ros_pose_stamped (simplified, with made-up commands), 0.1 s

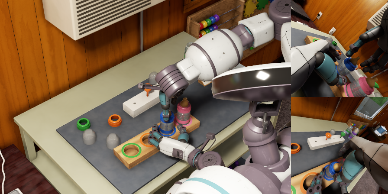R 636 -202 147, 1 1 -100, 59 -80 0, 72, tips 19 13 153, 30 105 154, 6 106 154. L 606 -178 78, 79 -57 -23, -58 -81 0, 70, tips 21 -12 153, 29 -102 155, 6 -103 155. Base. Camera -217 691 1269, 56 -51 -66, -67 -74 1
right_pose: {position: {x: 0.6361, y: -0.2019, z: 0.1474}, orientation: {x: -0.950, y: -0.313, z: -0.004, w: 0.001}}
right_gripper: {position: 0.0723}
right_thumb: {thumb_x: 0.0188, thumb_y: 0.0128, thumb_z: 0.1529}
right_index: {index_x: 0.0300, index_y: 0.1046, index_z: 0.1543}
right_middle: {middle_x: 0.0062, middle_y: 0.1063, middle_z: 0.1543}
left_pose: {position: {x: 0.6064, y: -0.1777, z: 0.0785}, orientation: {x: 0.746, y: -0.239, z: 0.591, w: 0.192}}
left_gripper: {position: 0.0698}
left_thumb: {thumb_x: 0.0209, thumb_y: -0.0120, thumb_z: 0.1532}
left_index: {index_x: 0.0295, index_y: -0.1016, index_z: 0.1549}
left_middle: {middle_x: 0.0057, middle_y: -0.1029, middle_z: 0.1548}
base: {forward: 0.0000, left: 0.0000, turn_left: 0.000}

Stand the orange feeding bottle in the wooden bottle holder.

right_pose: {position: {x: 0.6332, y: -0.2302, z: 0.1884}, orientation: {x: -0.966, y: -0.258, z: 0.000, w: 0.000}}
right_gripper: {position: 0.0780}
right_thumb: {thumb_x: 0.0201, thumb_y: 0.0094, thumb_z: 0.1531}
right_index: {index_x: 0.0299, index_y: 0.1071, index_z: 0.1542}
right_middle: {middle_x: 0.0062, middle_y: 0.1085, middle_z: 0.1541}
left_pose: {position: {x: 0.5740, y: -0.1434, z: 0.0865}, orientation: {x: 0.741, y: -0.252, z: 0.588, w: 0.202}}
left_gripper: {position: 0.0694}
left_thumb: {thumb_x: 0.0215, thumb_y: -0.0128, thumb_z: 0.1527}
left_index: {index_x: 0.0294, index_y: -0.1020, index_z: 0.1549}
left_middle: {middle_x: 0.0058, middle_y: -0.1030, middle_z: 0.1550}
base: {forward: -0.0001, left: 0.0001, turn_left: 0.000}
